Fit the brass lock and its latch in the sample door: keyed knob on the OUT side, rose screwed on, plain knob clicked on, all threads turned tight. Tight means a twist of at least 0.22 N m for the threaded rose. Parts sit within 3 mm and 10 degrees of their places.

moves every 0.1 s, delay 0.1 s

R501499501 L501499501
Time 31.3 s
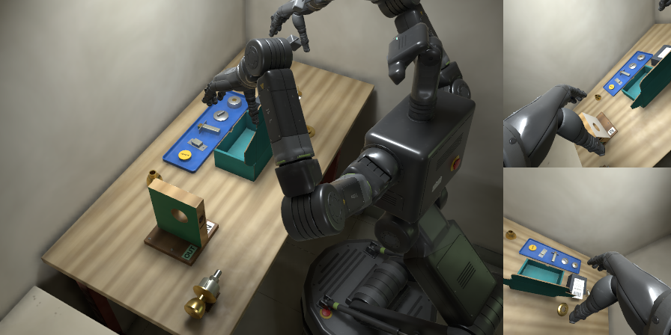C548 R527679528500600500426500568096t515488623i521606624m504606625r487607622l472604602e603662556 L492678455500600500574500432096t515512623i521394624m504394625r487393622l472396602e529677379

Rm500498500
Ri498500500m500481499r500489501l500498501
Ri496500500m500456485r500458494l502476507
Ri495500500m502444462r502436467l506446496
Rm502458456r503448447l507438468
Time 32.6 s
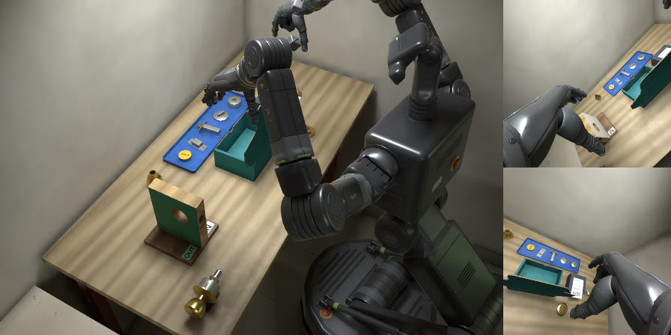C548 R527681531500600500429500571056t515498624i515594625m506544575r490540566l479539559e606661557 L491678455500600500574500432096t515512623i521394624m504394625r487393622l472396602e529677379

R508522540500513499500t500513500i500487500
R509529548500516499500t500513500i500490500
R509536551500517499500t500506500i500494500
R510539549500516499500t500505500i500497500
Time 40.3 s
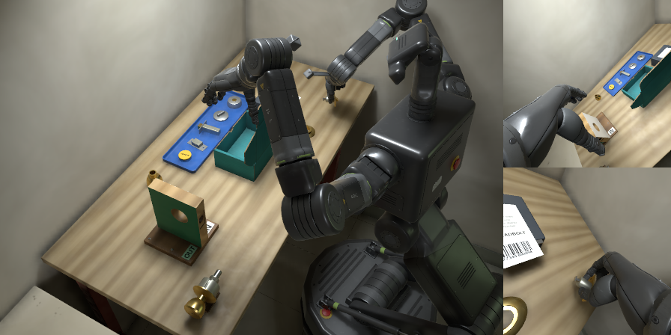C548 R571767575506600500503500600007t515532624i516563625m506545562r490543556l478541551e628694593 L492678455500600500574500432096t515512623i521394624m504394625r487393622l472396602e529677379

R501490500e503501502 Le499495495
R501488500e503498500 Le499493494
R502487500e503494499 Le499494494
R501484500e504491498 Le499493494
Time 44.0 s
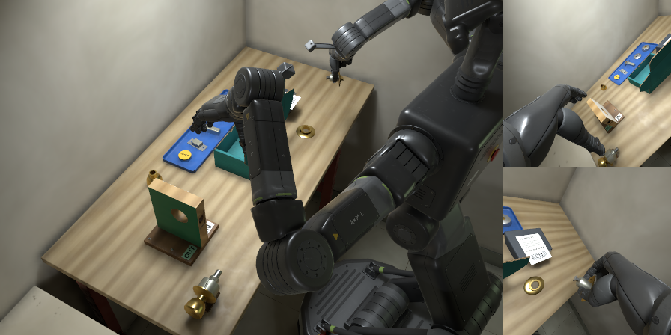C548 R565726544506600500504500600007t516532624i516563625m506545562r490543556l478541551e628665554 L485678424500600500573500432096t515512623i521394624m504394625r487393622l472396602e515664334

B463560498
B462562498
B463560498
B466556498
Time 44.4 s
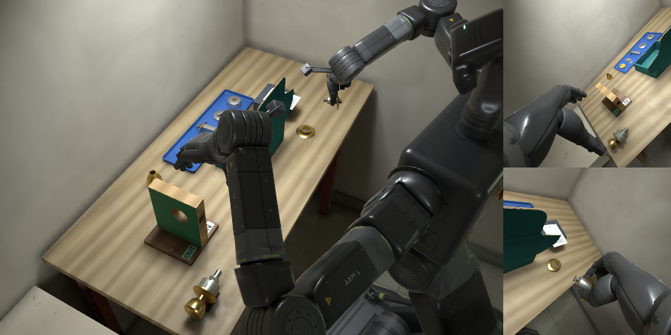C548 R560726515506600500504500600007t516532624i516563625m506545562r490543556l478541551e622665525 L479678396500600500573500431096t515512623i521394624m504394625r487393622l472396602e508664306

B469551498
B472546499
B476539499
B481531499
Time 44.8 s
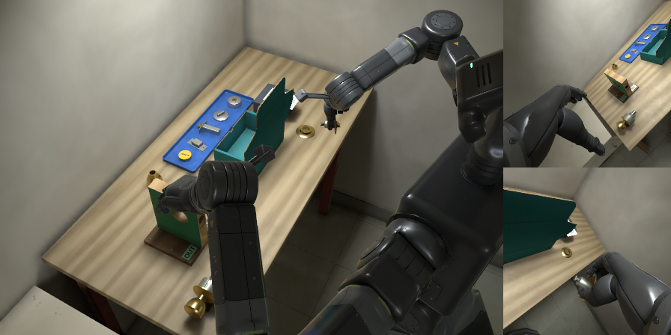C548 R555726491506600500504500600007t516532624i516563625m506545562r490543556l478541551e619665503 L474678372500600500572500431096t515512623i521394624m504394625r487393622l472396602e503663284

B486522499
B492513500
hold
hold
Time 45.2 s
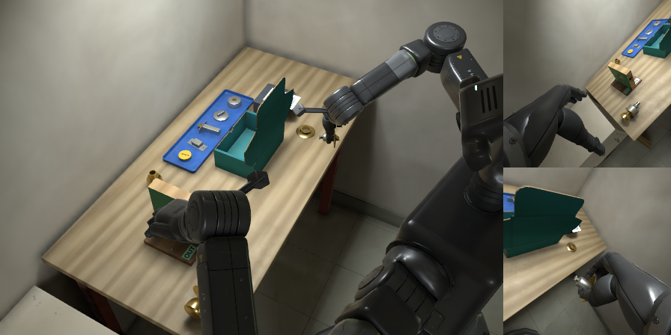C548 R554726481506600500505499600007t516532624i516563625m506545562r490543556l478541551e617665495 L472678362500600501572500431096t515512623i521394624m504394625r487393622l472396602e502663277

hold
Rt501516495
hold
hold
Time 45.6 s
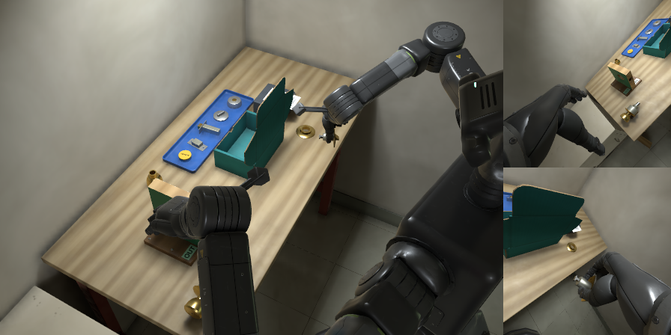C548 R554726483506600500505500600007t516532624i516563625m506545562r490543556l478541551e617665496 L472678364500600500572500431096t515512623i521394624m504394625r487393622l472396602e501664277

hold
hold
hold
hold
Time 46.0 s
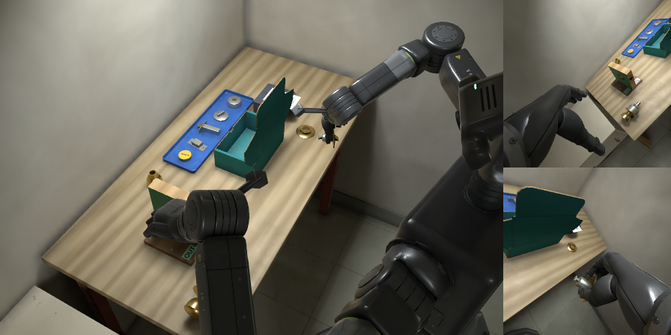C548 R553726482506600500505500600007t516532624i516563625m506545562r490543556l478541551e617665495 L472678363500600500572500431096t515512623i521394624m504394625r487393622l472396602e501664277

hold
R498499497500498500500
R494499492500496500500e492493497
R488501485500492501500e486487494
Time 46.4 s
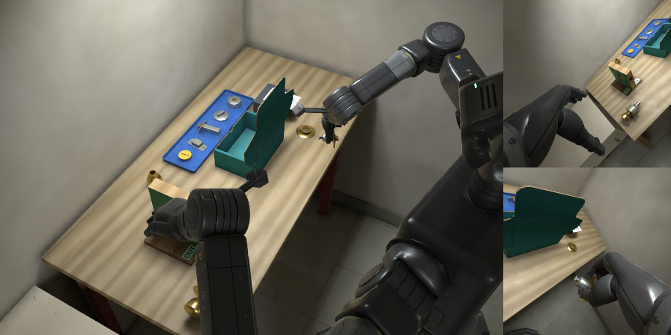C548 R553726481506600500503500600007t516532624i516563625m506545562r490543556l478541551e615664495 L472678364500600500572500431096t515512623i521394624m504394625r487393622l472396602e501664277

R482504480500487501500e482489493
R477509473500482500500
R473512469500478501500
R471517466500476501500
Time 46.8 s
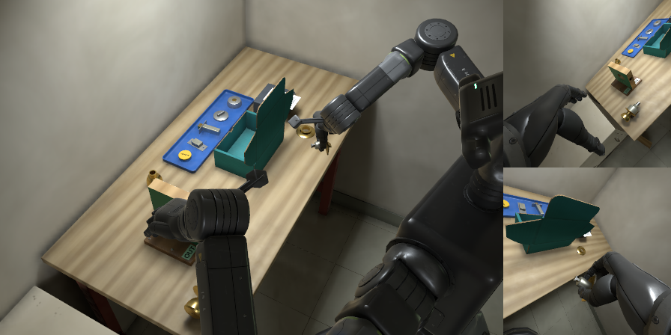C548 R545728473506600502484499599007t516532624i516563625m506545562r490543556l478541551e607662492 L472678364500600500572500431096t515512623i521394624m504394625r487393622l472396602e501664277

R470520465500475501500
R469523463500475501500
R468524463500475501500
R468526463500475501500
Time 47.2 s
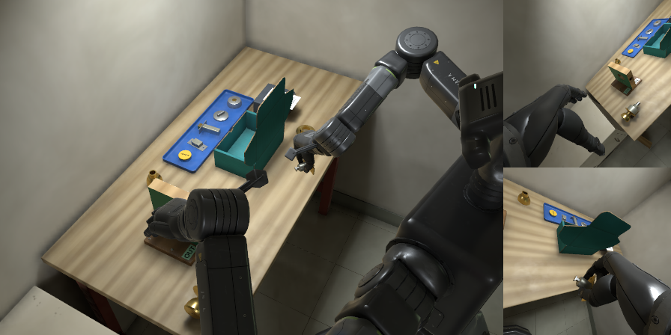C548 R533737459504600503453499588007t516532624i516563625m506545562r490543556l478541551e595667488 L472678364500600500572500431096t515512623i521394624m504394625r487393622l472396602e501664277

R468527463501475500500
R468529463501475500500e472522483
R469531463501475500500e474526482
R469533464500475501500
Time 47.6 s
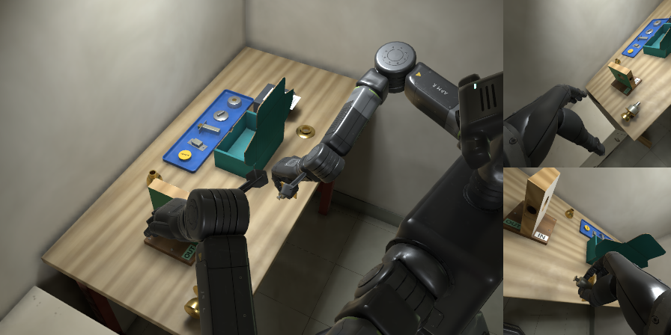C548 R519748444504600506426499567007t516532624i516563625m506545562r490543556l478541551e584675481 L472678364500600500572500431096t515512623i521394624m504394625r487393622l472396602e501664277

R470535466500475501500
R472539468501477500500
R475541470501479500500
R479541475501484500500
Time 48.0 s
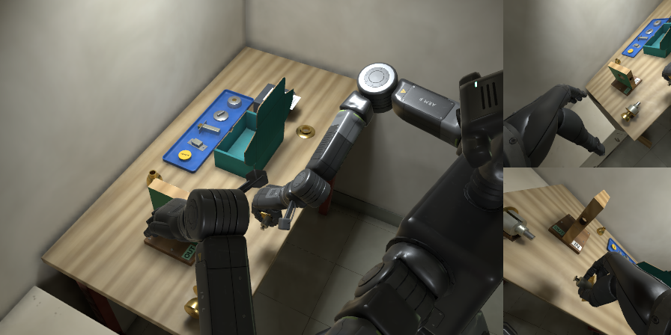C548 R508763431502600508408499540007t516532624i516563625m506545562r490543556l478541551e575684473 L472678364500600500572500431096t515512623i521394624m504394625r487393622l472396602e501664277

R484538482500488501500
R491531490500494501500
R496525496500497501500e499524493
R499518499e503524497
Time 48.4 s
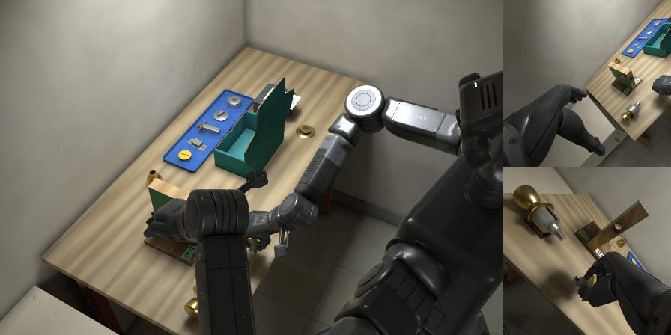C548 R502777424501600509404498526007t516532624i516563625m506545562r490543556l478541551e572693467 L472678363500600500572500431096t515512623i521394624m504394625r487393622l472396602e501664277

R501513500e505522499
R501507501e504514499
R501505501e503511499
Re502507499
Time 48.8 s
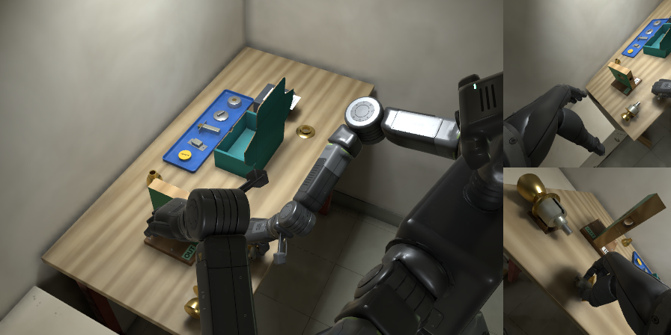C548 R501782424500600509403498526007t516532624i516563625m506545562r490543556l478541551e574700467 L472678364500600500572500431096t515512623i521394624m504394625r487393622l472396602e501664277

hold
hold
hold
hold
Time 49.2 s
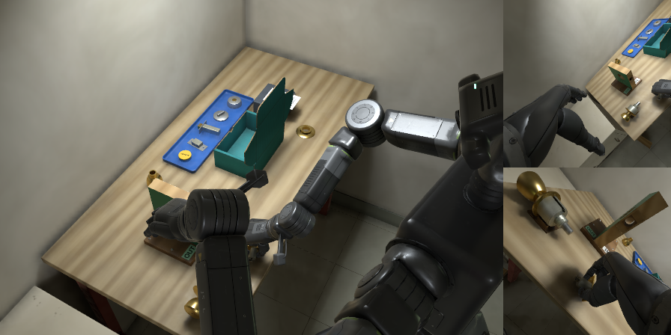C548 R501782424500600509403498526007t516532624i516563625m506545562r490543556l478541551e574701467 L472678364500600500572500431096t515512623i521394624m504394625r487393622l472396602e501664277

Li499500500m500507500r500502500
Li497500500m500533494r500520501l501508504
Li495500500m501556473r501552487l503537506
Li495500500m502551457r502563458l507561486
Lm502529460r502543447l506554461
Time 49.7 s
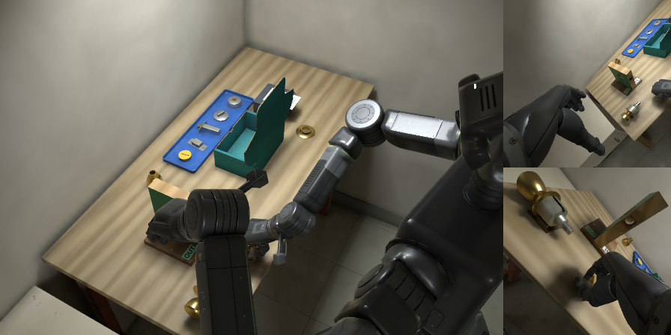C548 R501782424500600509403498526007t516532624i516563625m506545562r490543556l478541551e574701467 L472678364500600500572500431076t515512623i517395624m505448601r488445608l474434608e501664277

Lr502515460l505528455
Lm501503491r501501486l501504473
Lm500500495r500500498l500500491
R501500500 Lm500500496r500500498
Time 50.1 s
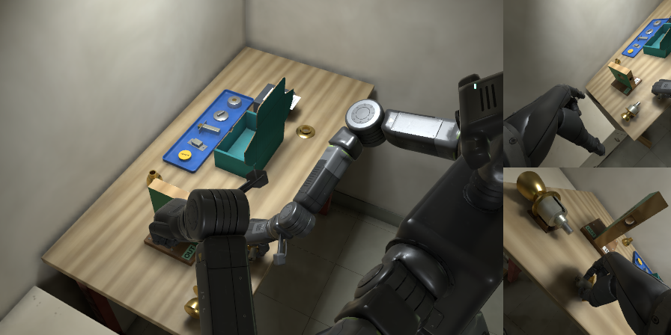C548 R501782424500600509403498526007t516532624i516563625m506545562r490543556l478541551e574701467 L472678364500600500572500431071t515512623i515395624m506457577r490460570l479461564e501664277

Rt501514495i501485495 Lt500499500i500504501r500500496l500500496
Rt501506498i501493498 L504500501500502500500t500494502i500512502m500500499
R501501501t501500500i501500500 L508503502500504500500t500488501i500517501
Rt500499500i501501500 L515507504499509500500t500485501i500514501
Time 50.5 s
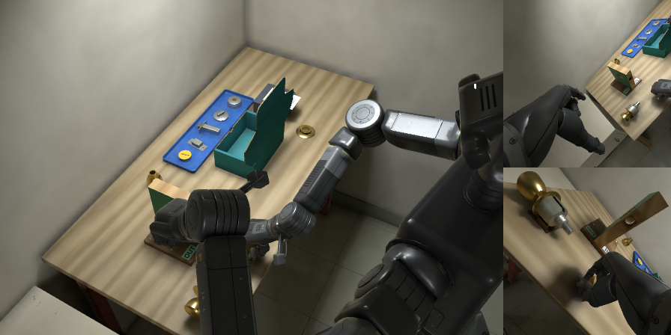C548 R501782424500600509403498526008t516531624i516564625m506545562r490543556l478541551e574701467 L473679364500600500571500429060t515507624i515406626m506457574r490460566l479461560e501666277

R501499501t500499500i500502500 L520510506499514500500i500511500
R501494501t500498500i500502500 L525514508498520500500t500490500i500512500
R502486501t500496500i500503500 L528518510498525500500t500488500i500511500
R503473503t500490500i500509500m500499505r500500503l500500503 L528520513497529500500t500488500i500505500
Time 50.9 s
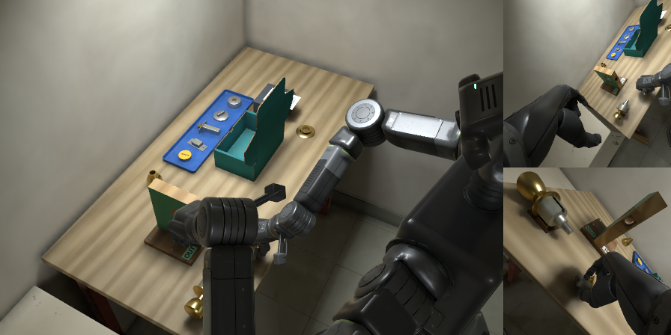C548 R501781424500600509403498526012t516529624i516566625m506545562r490543556l478541551e574700467 L482684366500600498551499414038t515492625i515421626m506457574r490460566l479461560e497677280

R505461505i499508500m500498507r500499504l500499503 L528522515497530500500t500490500i500504500
R506447507t499493500m500499508r500498507l501498506 L526524517497531499500t500494499i501510498l500500499
R509439509m500500506r500499504l501499504 L525525518498530499500t500502500i500501500e493513509
R510433510m500500505r500501504l500500503 L522526520498530498500t500499500i500499500e484527524
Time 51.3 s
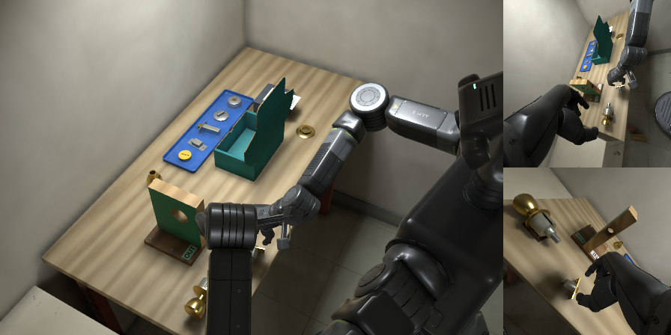C548 R504762426500600509403497526024t515520624i515574625m506544571r490541562l478540556e576688473 L492694371499600494513495401024t515482624i516429625m506457574r490460566l478461559e495681282

R512433512r500500502l500500502 L522527524498530498500t501483497i501514497m500500499r500499499e478538535
R513434514r500500502 L519529526497530498500t500499500i500499500r500499500e480534538
R515434516 L518530526497530498500t500501500m500500501l501500501
R517436518r500500501l501500501 L517532527497531498500m500500501r500500501
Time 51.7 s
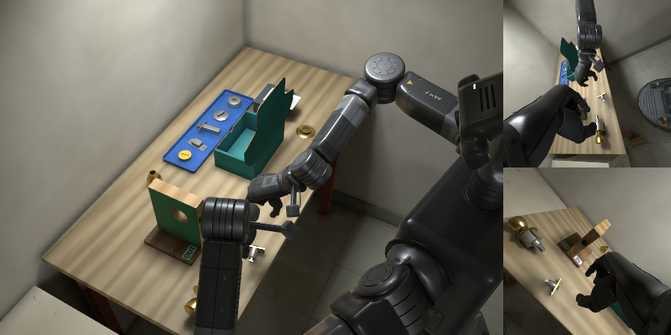C548 R508736431500600509403497526025t515519624i515574625m506543574r490541564l478540558e583671480 L499705381499600491472491405021t515478624i516429625m506457574r490459566l479461559e487695297

R520440519r500499501 L516533528497530498500
R520449520 L513534529497530498500
R519459519r500499501l500499501 L511535530497529498500
R515473515 L510536531497529497500
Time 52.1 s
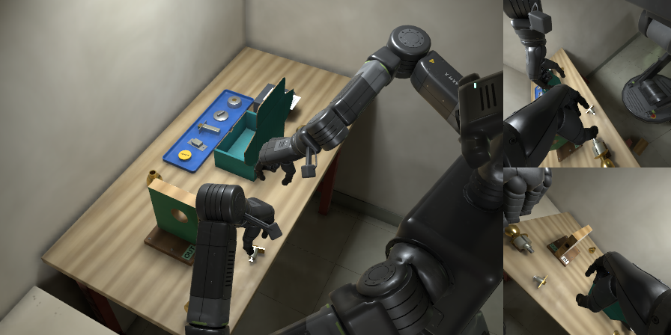C548 R516716439500600509403497526025t515519624i515574625m506543574r490540566l479539559e595659486 L504719392497599488435489425025t515481624i515425625m506457574r490460566l479461560e484708316

R511484511 L509538533497530497500
R507492506 L507539535497531496500e499512547
L505540536497530497500e498503546
L503540536498529497500e498496546
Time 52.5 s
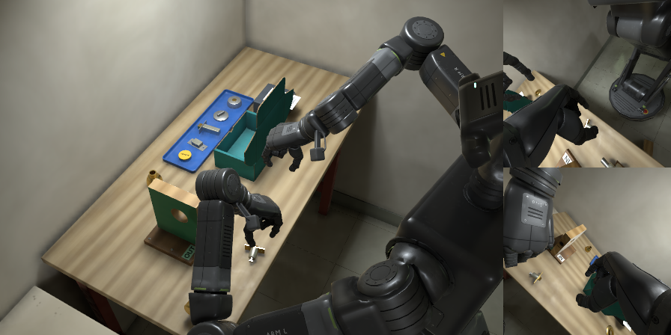C548 R518712442500600509403498526025t515519624i515574625m506543574r490540566l478539560e599657487 L507735405497599484410490457025t515481624i515425625m506457574r490460566l479461560e483714335

L502542537498529496500e501496550
R502499500 L499541537498529496500e504494553
L498542536497528496500e509494557
L496541534497526496500e513492556
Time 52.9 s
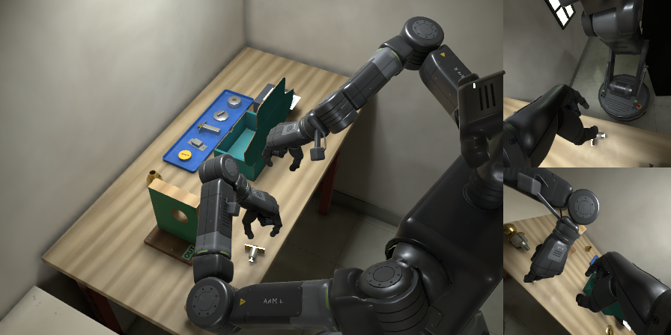C548 R519712442500600509403498526025t515519624i515574625m506543574r490540566l478539560e599657487 L506752419496598481400495495025t515481624i515425625m506457574r490460566l479461560e485712355

L495541532498523497500e519496555
L495537527499518498500e521500547
L496533521500512498500e521501539
L496525514500507499500e516498528
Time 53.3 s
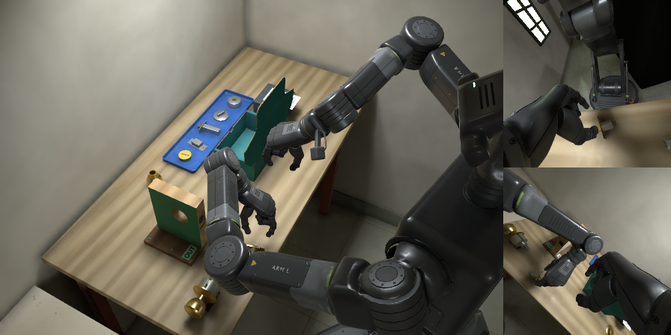C548 R519712442500600509403498526025t515519624i515574625m506543574r490540566l478539560e599657487 L505767431496598479402500520025t515481624i515425625m506457574r490460566l479461560e493711375

L497517508e509496519
L499510504
hold
hold
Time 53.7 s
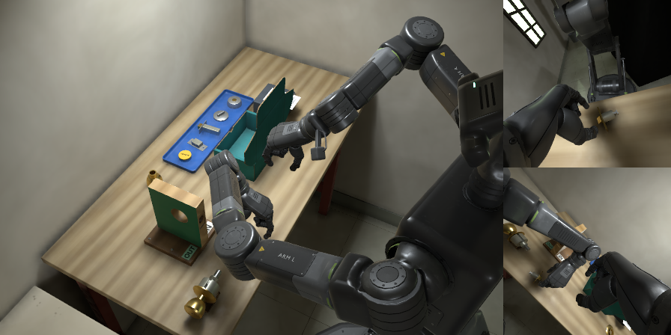C548 R519712442500600509403498526025t515519624i515574625m506543574r490540566l478539560e599657487 L504772433495598480403500523025t515481624i515425625m506457574r490460566l479461560e496710379

hold
L500499499500501500500
Lt500499500
L501502499t500495500i500504500
L501506498500501500500
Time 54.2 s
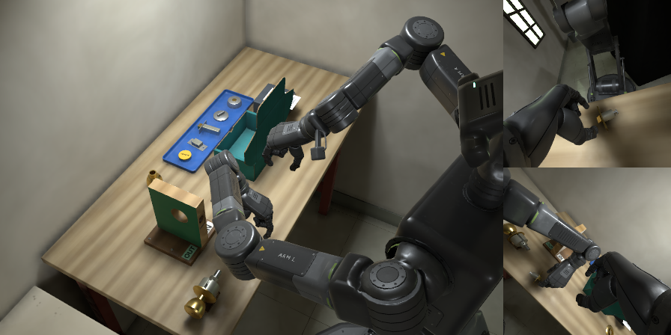C548 R519712442500600509403498526025t515519624i515574625m506543574r490540566l478539560e599657487 L503772433495598480403500524023t515479624i515426625m506457574r490460566l479461560e496710380

L501512496501502500500t500496500i500504500
L501517495501502500500t500496500i500504500
L501519494i500504500
L500517495500501500500t499497500i499504500
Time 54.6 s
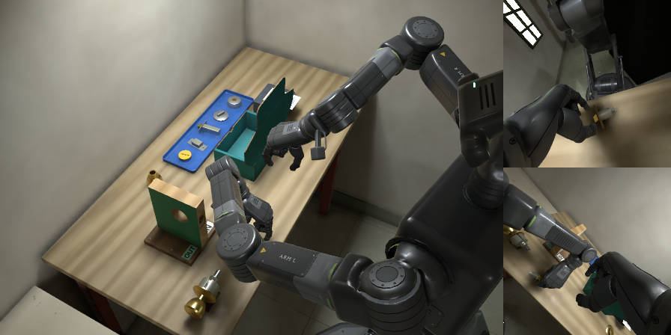C548 R519712442500600509403498526025t515519624i515574625m506543574r490540566l478539560e599657487 L504779432495598481403500526015t515474624i516431625m506457574r490460566l479461560e497713379

L499513497t499497500i499504500
L500508498t500496500i500504500
L501504498t500496500i500505500
Lt500496500i500505500
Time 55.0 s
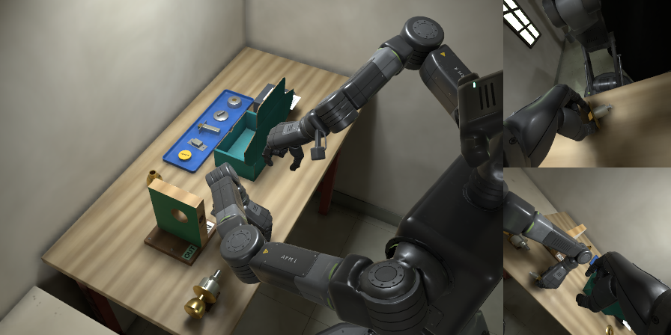C548 R519712442500600509403498526025t515519624i515574625m506543574r490540566l478539560e599657487 L503783431495598480404500527009t515470624i515436625m506457574r490460566l479461560e499714380

Lt500496500i500505500
Lt500496500i501505500
Lt500496500i501505500
Lt500499499i500502499
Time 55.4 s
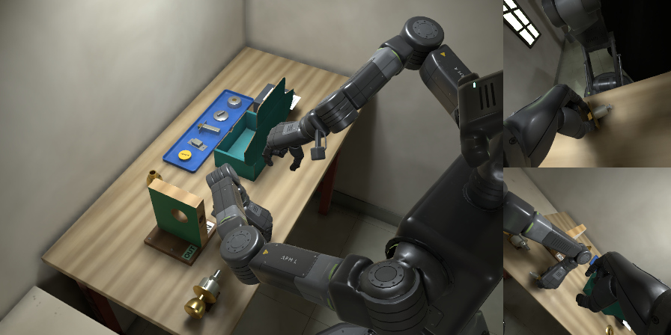C548 R519712442500600509403498526025t515519624i515574625m506543574r490540566l478539560e599657487 L503783431495598480404500527003t515467625i516440626m506457574r490460566l479461560e498715380

Lt501493498i501508497m500500498r500500498l500500498
Lt501486495i502514494m500500497r500500497l500500497
Lt502483494i503516494m500500497
Lm500500497r500500497l501500497
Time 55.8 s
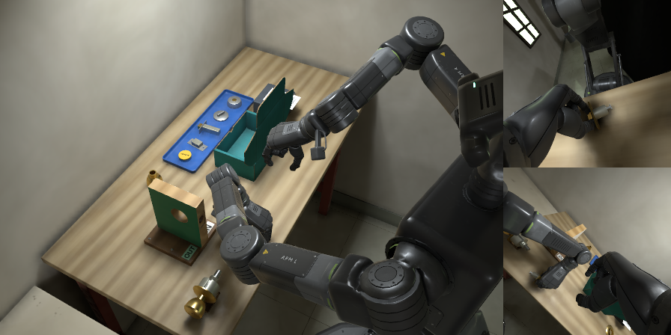C548 R519712442500600509403498526025t515519624i515574625m506543574r490540566l478539560e599657487 L503783431495598480404500527002t515466624i516442625m506457572r490460564l479461557e498715380

L501497500m500500497r500500497
L501494500m500500497l501499498
L500487500i502516494m500500497r500500497l500500498
L500481499
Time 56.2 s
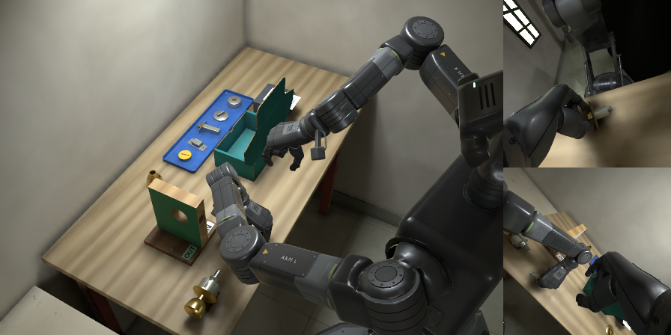C548 R519712442500600509403498526025t515519624i515574625m506543574r490540566l478539560e599657487 L503781431495598480404500527001t515465624i516442625m506456568r490460561l479460555e498714379

L500474499t502485495m500500497r500500497l500500498
L501470499
L501472499e491487496
L501478499m500500497r499499498l500499499
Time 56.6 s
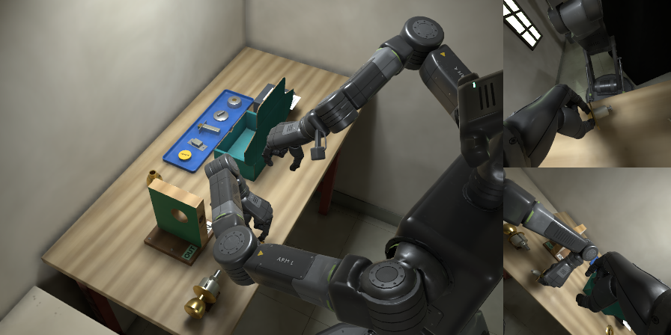C548 R519712442500600509403498526025t515519624i515574625m506543574r490540566l478539560e599657487 L503771431495598481404500527001t515465624i516442625m507456566r491460558l479460553e494710377

L501487499
hold
L501498499m500499499r500498499l500499499
hold
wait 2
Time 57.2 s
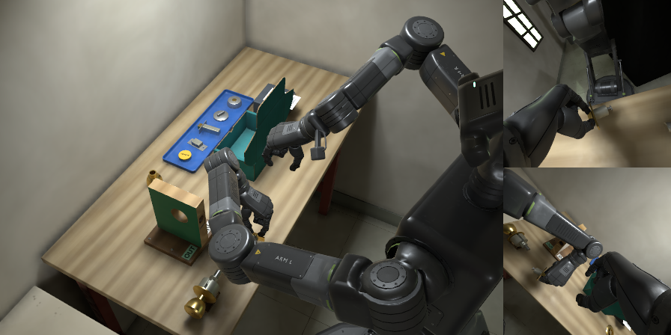C548 R519712442500600509403498526025t515519624i515574625m506543574r490540566l478539560e599657487 L503768431495598480404500527002t515465624i516442625m507455563r490458556l478459551e493709376

hold
hold
L501498499
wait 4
Rt500495501i499506501
Rt500485501i499517501
Rt500475500i500526499
Rt500474498i501524497
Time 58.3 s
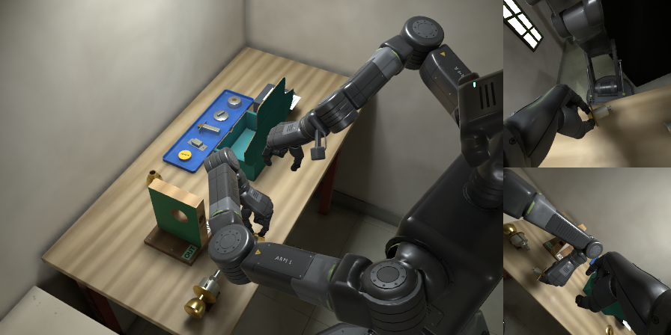C548 R519712442500600509403498526040t515510626i514586627m506543574r490540566l478539560e599657487 L503768431495598481404500527002t515465624i516442625m507455563r490458556l478459551e493709376

hold
hold
hold
hold
